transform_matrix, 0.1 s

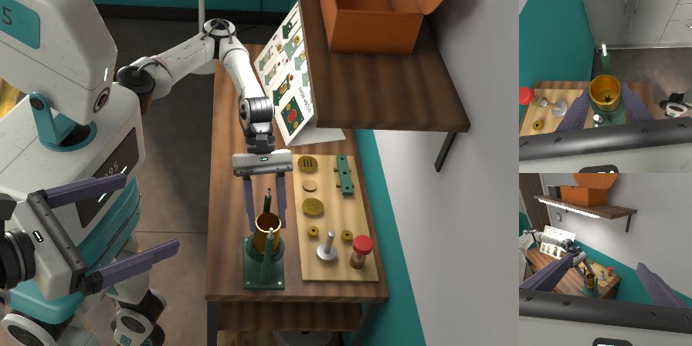R 330 -170 535, 46 85 -27, 87 -49 -7, 128. L 419 174 154, 37 -55 -75, -84 -55 -1, 58. Base. Camera 624 -578 1154, -21 65 -73, 93 37 7
right matrix: 0.190 0.869 0.457 0.330 0.201 -0.490 0.848 -0.170 0.961 -0.069 -0.268 0.535; gripper: 0.128
left matrix: 0.404 -0.838 0.367 0.419 -0.628 -0.546 -0.555 0.174 0.665 -0.007 -0.747 0.154; gripper: 0.058
base: 0.000 0.000 0.000

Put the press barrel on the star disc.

right matrix: 0.189 0.869 0.457 0.330 0.201 -0.490 0.848 -0.170 0.961 -0.069 -0.268 0.535
left matrix: 0.401 -0.839 0.368 0.420 -0.627 -0.544 -0.557 0.172 0.668 -0.007 -0.744 0.149; gripper: 0.048
